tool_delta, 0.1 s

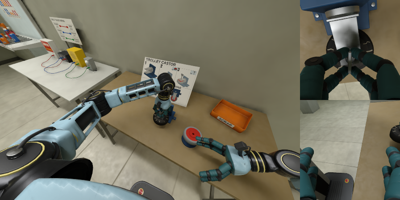R 195 423 114, -90 40 19, 26 13 96, 112, tips 19 -66 131, 19 66 131, -19 66 131, -19 -66 131. L 68 479 363, 0 100 0, 77 0 -63, 0, tips 18 7 130, 19 -8 130, -19 -8 130, -19 7 130. Base. Camera 1435, 0 71 70, 100 0 0

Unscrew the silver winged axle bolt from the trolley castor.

R500500500 L500499500500500500500t500501500i500498500m500498500r500501500 B500500500
